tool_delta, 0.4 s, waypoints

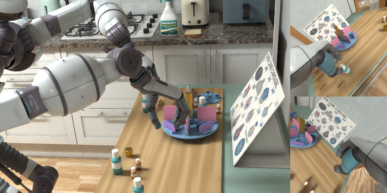R 18 608 1095, -1 100 0, 99 1 14, 38, tips 21 29 153, 34 87 155, 9 87 155. L -60 692 1571, 2 100 -1, -86 3 50, 28, tips 21 -34 153, 34 -82 155, 9 -82 154. Base. Camera 821, -4 42 90, 100 8 0

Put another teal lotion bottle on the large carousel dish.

R500500500t500500500i500500500 L500502529t500500500i500500500m500499500 B500500500
